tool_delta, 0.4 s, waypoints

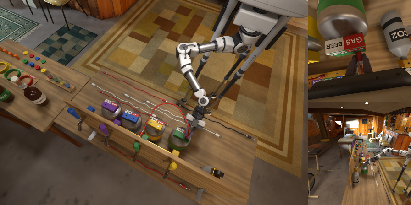R 238 867 245, -38 57 -72, 89 2 -46, 16. Base. Camera 1085, 5 88 47, 100 -5 0

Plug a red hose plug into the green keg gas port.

R496500498500500500512 B500500500
